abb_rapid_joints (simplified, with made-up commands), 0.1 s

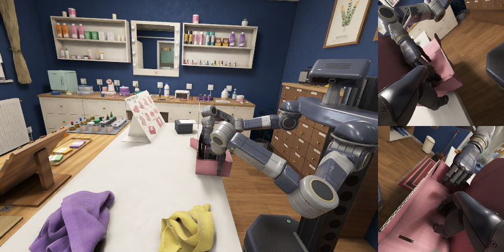R joints 20 76 -57 66 89 -87 -44, 554 -33 818, 0 0 -100, 10 100 0, 37, tips 15 20 125, 21 73 126, 4 72 125, -12 73 122, -27 75 109. L joints 34 82 -63 69 104 -91 -55, 529 120 835, 0 0 -100, 2 100 -1, 31, tips 15 -25 125, 21 -71 125, 4 -71 126, -12 -70 122, -28 -70 110. Torso joints 360. Base. Camera 667 796 1251, 0 -95 -32, -100 -1 5
T_ROB_R: MoveAbsJ [19.7,76.4,-56.6,65.8,88.6,-86.6,-43.6], v10, fine, tool0;
T_ROB_R: g_MoveTo 37.0;
T_ROB_R: Set_thumb [14.5,20.4,124.7];
T_ROB_R: Set_index [21.1,72.9,125.7];
T_ROB_R: Set_middle [3.7,72.0,125.1];
T_ROB_R: Set_ring [-12.4,72.9,121.9];
T_ROB_R: Set_little [-27.5,74.8,109.1];
T_ROB_L: MoveAbsJ [33.8,81.6,-63.4,69.4,103.6,-90.9,-54.5], v10, fine, tool0;
T_ROB_L: g_MoveTo 30.9;
T_ROB_L: Set_thumb [15.0,-25.0,124.5];
T_ROB_L: Set_index [20.9,-70.9,125.3];
T_ROB_L: Set_middle [3.9,-70.8,125.5];
T_ROB_L: Set_ring [-12.4,-70.3,121.7];
T_ROB_L: Set_little [-28.1,-70.0,109.6];
Set_torso [359.6];
Set_base [0.0,0.0,0.0];

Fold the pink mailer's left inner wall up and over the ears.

T_ROB_R: MoveAbsJ [20.0,75.4,-57.3,65.8,87.8,-86.2,-44.1], v80, fine, tool0;
T_ROB_R: g_MoveTo 48.5;
T_ROB_R: Set_thumb [15.4,10.8,125.6];
T_ROB_R: Set_index [21.1,77.4,126.6];
T_ROB_R: Set_ring [-12.5,72.8,121.9];
T_ROB_R: Set_little [-27.9,75.2,109.0];
T_ROB_L: MoveAbsJ [33.4,81.6,-63.4,68.8,103.5,-90.9,-54.7], v30, fine, tool0;
T_ROB_L: g_MoveTo 24.8;
T_ROB_L: Set_thumb [15.0,-31.0,124.5];
T_ROB_L: Set_index [21.3,-71.2,125.2];
T_ROB_L: Set_middle [3.9,-69.3,125.1];
T_ROB_L: Set_ring [-12.4,-69.3,121.7];
T_ROB_L: Set_little [-27.2,-64.6,109.5];
Set_base [0.1,0.0,0.0];
